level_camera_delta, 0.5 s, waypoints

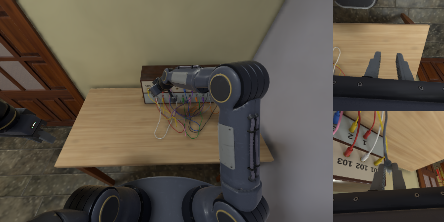R -70 537 549, -43 80 41, -69 0 -72, 13. L -386 392 191, 1 99 10, -100 0 5, 29. Base. Head 0 52. Camera 774, 0 79 61, 100 0 0

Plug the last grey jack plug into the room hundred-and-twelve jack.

R708481516499544500488 L500500500500500500500 B500500500
